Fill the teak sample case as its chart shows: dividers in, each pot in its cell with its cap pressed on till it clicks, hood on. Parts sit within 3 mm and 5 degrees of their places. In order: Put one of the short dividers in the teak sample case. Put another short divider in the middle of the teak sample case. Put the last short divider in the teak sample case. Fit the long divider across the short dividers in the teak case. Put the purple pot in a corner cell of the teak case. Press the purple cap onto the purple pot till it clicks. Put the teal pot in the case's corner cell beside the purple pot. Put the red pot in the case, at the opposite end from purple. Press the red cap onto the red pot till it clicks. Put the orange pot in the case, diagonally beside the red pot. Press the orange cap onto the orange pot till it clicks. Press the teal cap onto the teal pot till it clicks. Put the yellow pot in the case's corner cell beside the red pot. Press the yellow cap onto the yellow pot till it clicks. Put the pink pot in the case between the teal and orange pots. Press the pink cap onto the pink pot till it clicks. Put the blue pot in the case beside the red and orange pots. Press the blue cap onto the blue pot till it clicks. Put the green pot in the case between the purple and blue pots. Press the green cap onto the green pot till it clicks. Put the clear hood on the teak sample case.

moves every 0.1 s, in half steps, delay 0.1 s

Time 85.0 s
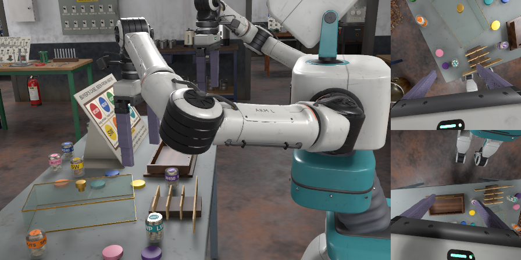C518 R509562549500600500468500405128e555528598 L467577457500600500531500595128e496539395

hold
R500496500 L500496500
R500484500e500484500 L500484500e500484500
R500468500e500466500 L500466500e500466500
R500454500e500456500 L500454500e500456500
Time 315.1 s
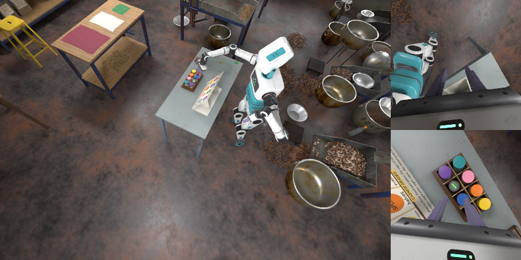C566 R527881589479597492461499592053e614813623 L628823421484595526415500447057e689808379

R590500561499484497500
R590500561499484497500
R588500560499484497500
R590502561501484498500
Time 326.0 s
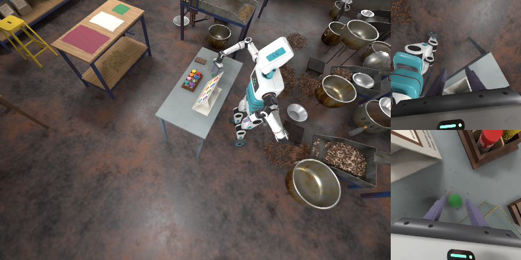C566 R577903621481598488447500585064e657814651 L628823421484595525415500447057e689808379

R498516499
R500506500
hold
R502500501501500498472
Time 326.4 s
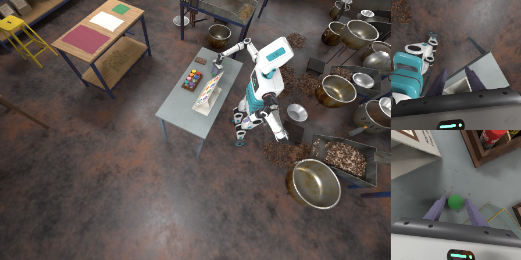C566 R577908620481598488447500585064e656815651 L628823421484595525415500447057e689808379

hold
R498500499
hold
hold
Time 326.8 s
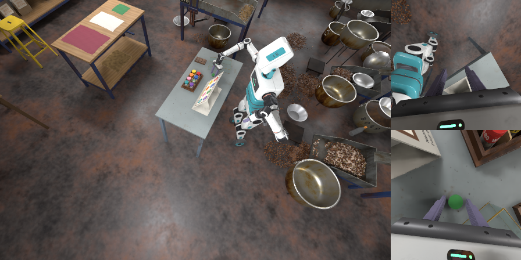C566 R577908620482598489447500585053e656815651 L628823421484595525415500447057e689808379

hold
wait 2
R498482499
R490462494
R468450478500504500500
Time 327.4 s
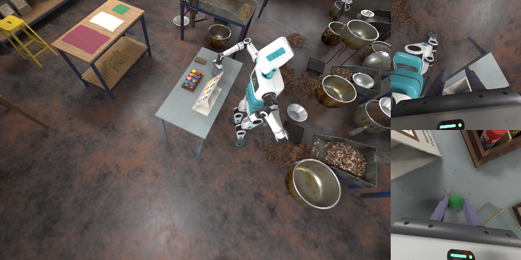C566 R577908620482598489447500585045e656815651 L628823421484595525415500447057e689808379

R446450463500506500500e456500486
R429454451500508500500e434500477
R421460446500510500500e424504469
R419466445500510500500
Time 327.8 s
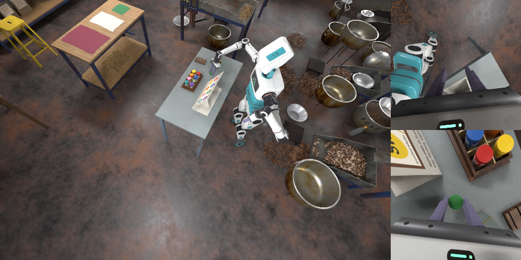C566 R569897615481598489450500587046e647815648 L628823421484595525415500447057e689808379

R417470444500510500500
R417472444502510501500
R415474443501508503500
R415476443501508503500
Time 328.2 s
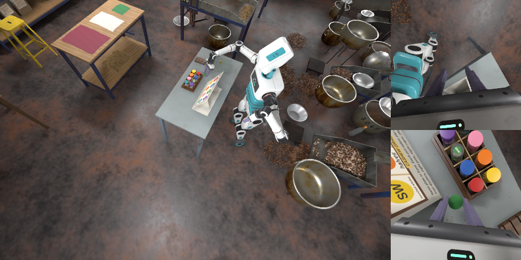C566 R548889601481598491458501591045e629816638 L628823421484595525415500447057e689808379

R417476444499510502500
R423480447500510500500
R429486451502508501500
R447498465501506503500
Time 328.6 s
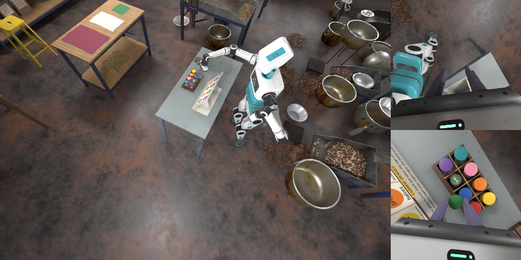C566 R530884589481598492464501593045e613816622 L628823421484595525415500447057e689808379

R467506480
R486506492
R496502498
hold
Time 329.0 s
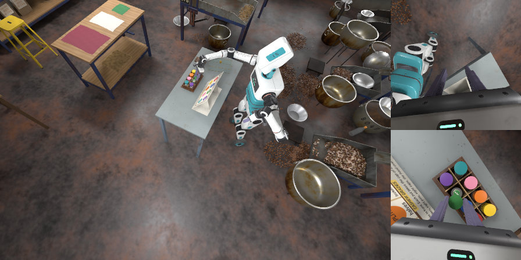C566 R523884583480598493466500594045e607816612 L628823421484595525415500447057e689808379

hold
R483510495
R468520489
R470526488
